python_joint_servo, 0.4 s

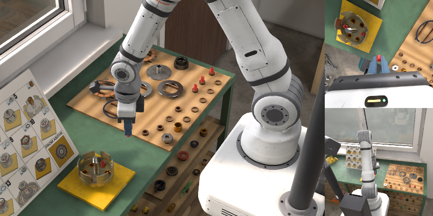R joints -15 26 131 -1 23 -14, 436 96 134, 0 -1 -100, 49 -87 1, 11. Torso joints 532. Base. Camera -191 1011 1192, 37 -65 -66, -86 -51 2
arm.servo_j([-0.254, 0.457, 2.290, -0.015, 0.394, -0.248])
arm.gripper.move(0.011)
torso.move(0.532)
base.move(0.000, 0.000, 0.000)

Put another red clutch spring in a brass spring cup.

arm.servo_j([-0.455, 0.524, 2.175, 0.005, 0.441, -0.066])
arm.gripper.move(0.007)
